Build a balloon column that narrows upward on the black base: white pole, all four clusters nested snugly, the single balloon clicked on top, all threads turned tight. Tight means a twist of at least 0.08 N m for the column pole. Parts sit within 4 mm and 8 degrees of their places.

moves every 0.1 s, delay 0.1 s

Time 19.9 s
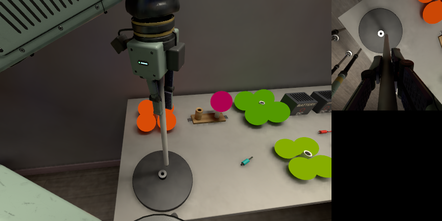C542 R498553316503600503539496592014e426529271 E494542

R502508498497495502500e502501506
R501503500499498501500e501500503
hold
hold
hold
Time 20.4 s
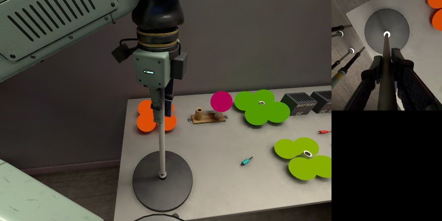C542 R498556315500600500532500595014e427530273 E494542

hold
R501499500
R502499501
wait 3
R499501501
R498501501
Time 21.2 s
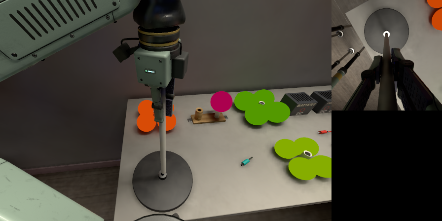C542 R499555315500600500532500595014e427529273 E494542

R498502501
R498502501
R499503501
R499503500
R500503500
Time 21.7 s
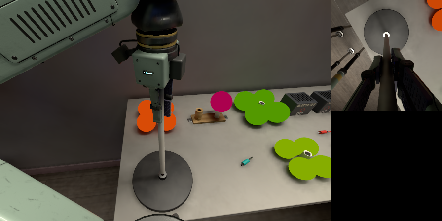C542 R498556315500600500532500595014e426530273 E494542

R500503500
R500504500
R500505500
R500505500
R500505500
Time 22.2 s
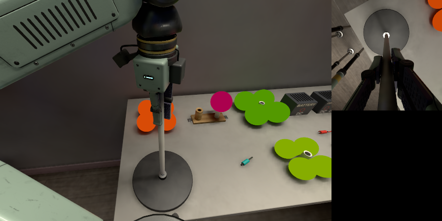C542 R498559315500600500532500595014e426531273 E494542

hold
hold
R499502501
R499502500501504500500
R499501501501522500500
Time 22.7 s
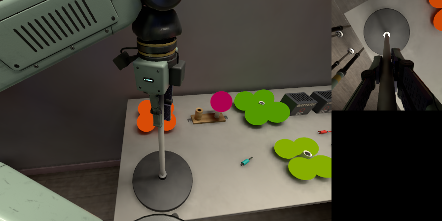C542 R498559315500600500534500594014e425532273 E494542

R500501501500543500500e497521524
R500501502500554500500e498516518
R500501501500556500500e499507507
R499501501501556500500e499503502
R499501501500557500500e500502502
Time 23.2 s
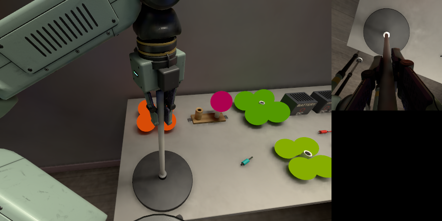C542 R498559315501600500594499533014e424537280 E494542

R500501501500558500500e500501502
R500501501500557500500e500501502
R500501501500557500500e500501502
R500501501500558500500e500501502
R499501501500557500500e500501501
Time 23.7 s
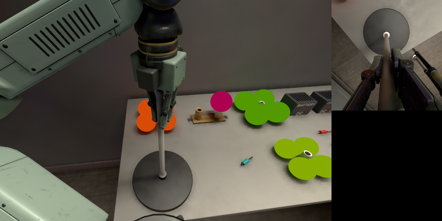C542 R499559315500600499578499437014e425538281 E494542

R499501501500558500500e500501501
R499501501500558500500e500501501
R499501501500557500500e500501501
R499501501500557500500e500501501
R499501501500557500500e500501502
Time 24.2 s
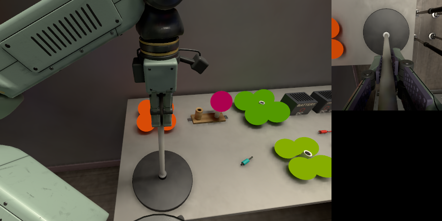C542 R499559315500600499496499400014e425538281 E494542

R499501501500556500500e500501502
R499501501500557500500e500501501
R499500501500558500500e499501500
R499500501501558500500e499498497
R499500501501557500500e499498496
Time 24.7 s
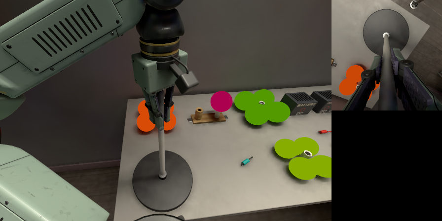C542 R499559314499600499409499459014e425538282 E494542

R499500501501558500500e499500498
R499499501500557500500e500501500
R499498501500557500500e500501501
R499498501500556499500e500509510
R499497501500553499500e500510512
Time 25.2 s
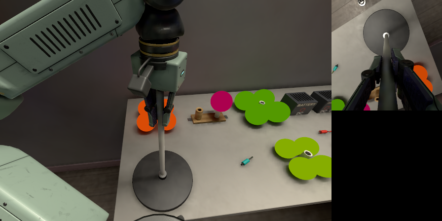C542 R498559314499600500417499556014e425539283 E494542

R499496501500535500500e500505507
R500496501501514500500e500500501
hold
hold
R500497501500500500513
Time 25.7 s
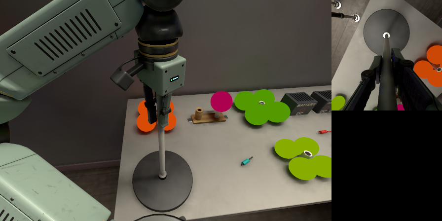C542 R498559314499600500439500579014e425541284 E494542

hold
hold
R500499500
hold
hold
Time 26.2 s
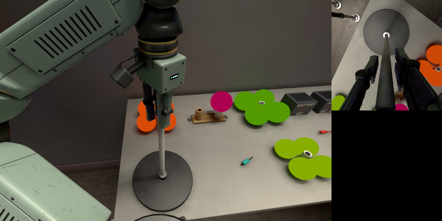C542 R498558315499600500439500579027e425541285 E494542

R500500500500496500500
R500500501500477500500
R500500501500461499483e500476470
R500499501500469499500
hold
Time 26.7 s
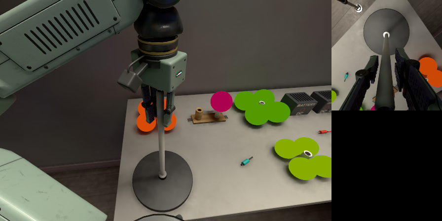C542 R498558315500600500413500550022e425534276 E494542

R501500501500498500500
hold
hold
R499500501501502500500
R499500501501513500496
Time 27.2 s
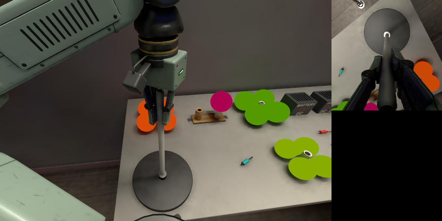C542 R498558315500600500412500548014e425533276 E494542

R499500501500525500505
R499500501500531500500e500519523
R499500501500530500500e500515518
R499500501500519500500
hold
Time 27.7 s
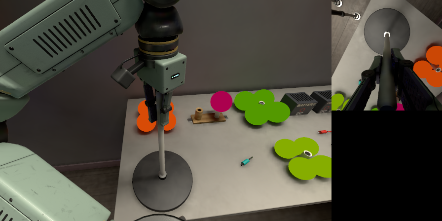C542 R498559315500600500441500581014e425541285 E494542

hold
R499500501500501500514
hold
hold
hold
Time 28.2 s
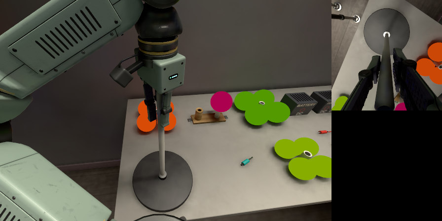C542 R498559315500600500442500582028e425541285 E494542

R500500500500497500500
R500500500500478500500e499485481
R500500500500461500500
R500500500500468500500
R500500500
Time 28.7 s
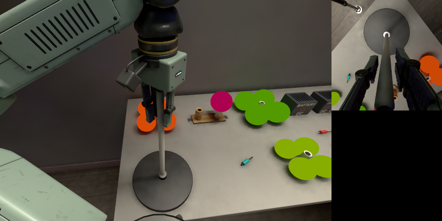C542 R498558315500600500417500556028e425536279 E494542

hold
R500500500500500500482
hold
hold
hold
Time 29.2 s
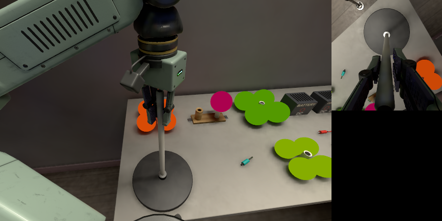C542 R498559315500600500415500553015e425534277 E494542

hold
hold
R499500501501502500495
R499500500501513500500e500506507
R499500500500525500500
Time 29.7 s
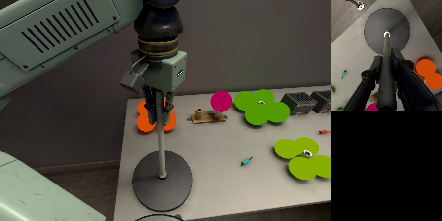C542 R498559315500600500419500559014e425535278 E494542

R499500501500530500500
R499499501500529500500e501515519
R499499501500520500500
hold
hold
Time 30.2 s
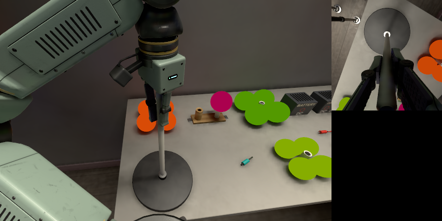C542 R499559315500600500447500585014e425541285 E494542

R498499501500500500514
hold
hold
R500500500
hold
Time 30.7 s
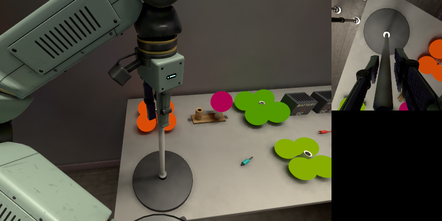C542 R498558315500600500447500585028e425542285 E494542

hold
R500500500500496500500
R500500500500478500500e499484481
R500500500500461500500
R500500500500469500500
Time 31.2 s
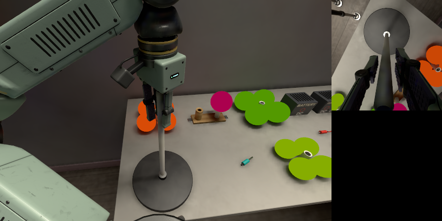C542 R498559315500600500425500566028e425536279 E494542

R500500500500487500500
R500500501500498500500
R500500500500500500482
hold
hold
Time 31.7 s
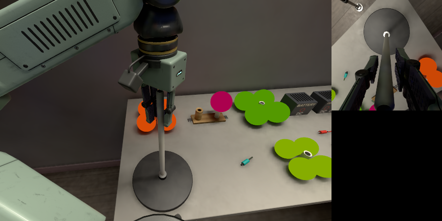C542 R498559315500600500418500557023e425534277 E494542

hold
hold
hold
hold
R499499501500500500495
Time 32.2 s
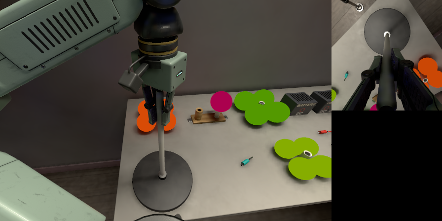C542 R498559315500600500418501557014e425534277 E494542

R499499501501503500500
R499499500501516500500e499508508
R499499500500527500500
R499499501500521501500
hold
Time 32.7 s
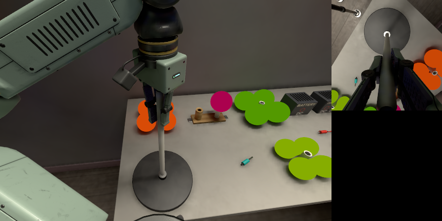C542 R499559315500600500436500577014e425539282 E494542

R498499501500502500500
hold
hold
R499500500500500500514
hold
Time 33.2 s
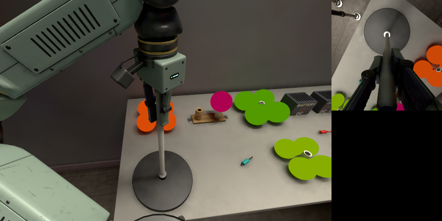C542 R498559315500600500437500578015e425539283 E494542

hold
hold
hold
hold
R500500500500496500500
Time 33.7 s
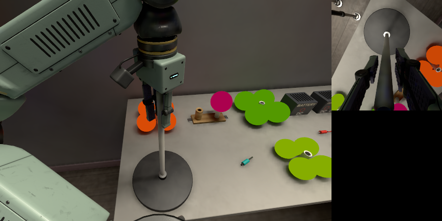C542 R498559315500600500437500578028e425539282 E494542

R500500500500478500500e501484481
R500500500500461501500
R500499500500468501500
hold
hold
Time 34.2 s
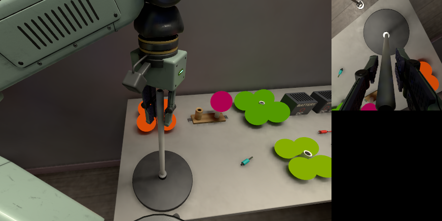C542 R498558315499600500412500547028e426531274 E494542

R500500500501500499482
R500500500
R500500500500500500500
hold
hold
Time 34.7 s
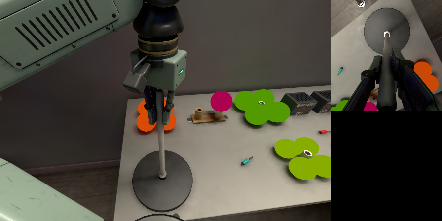C542 R498558315500600500412500547014e426532274 E494542

hold
R499500501500502500495
R499500500500513500500e499506508
R499500500500525500500
R499500501500531500500
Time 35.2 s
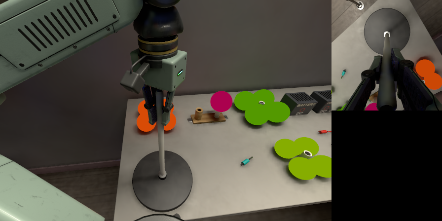C542 R498558315500600500418500557014e425533275 E494542

R499500501500529500500e500518521
R499500501500519500500
hold
hold
R498500501500500500514
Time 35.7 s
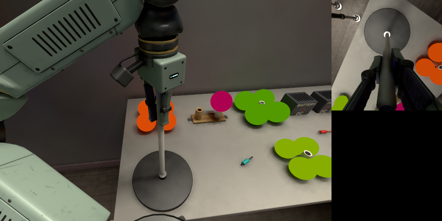C542 R499558315500600500441500581014e425539283 E494542

hold
hold
R500500500
hold
hold
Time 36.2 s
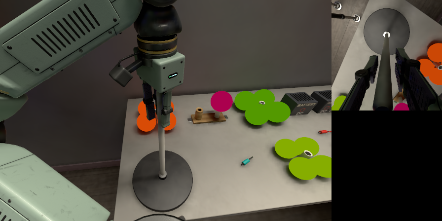C542 R498558315500600500441500581028e425540283 E494542

R500500500500496500500
R500500500500478500500
R500500500500461500500e501475470
R500500499500468501500
hold
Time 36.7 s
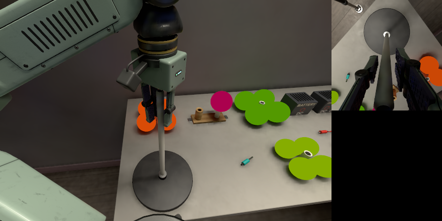C542 R498558315500600500415500553028e426532275 E494542

R500500501
R500500501500500499482
hold
hold
hold
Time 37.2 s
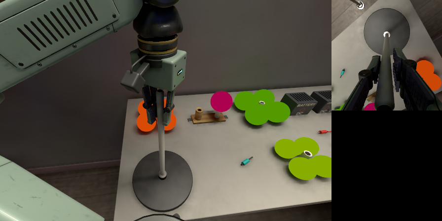C542 R498558315500600500414501551017e425532275 E494542

hold
hold
R499500500501502501495
R499500500501513500500
R499500501500525500500e498515518
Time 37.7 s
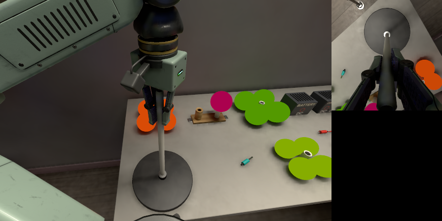C542 R498558315500600500418500557014e425534276 E494542

R499500501500530500500
R499500501500529500500
R499500501500519500500
hold
hold
